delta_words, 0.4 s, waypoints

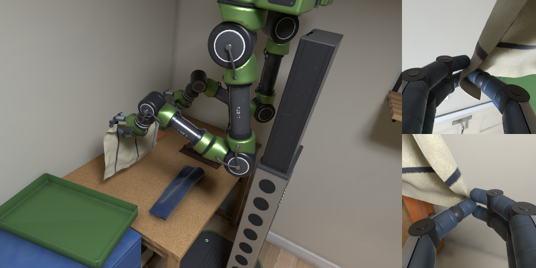R -111 562 1165, -79 40 46, -35 -92 19, 0, tips 0 -1 144, 12 10 146, -12 10 146. L -263 564 902, -79 40 46, 35 92 -19, 0, tips 0 2 145, 12 -7 144, -12 -7 148. Base. Camera 939, 7 52 85, 99 -13 0

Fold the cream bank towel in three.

R left 1 down 4 away 16 tipnear 1t500520488i500484492m500481491 L left 1 away 16 tipnear 1t500479487i500512495m500521489
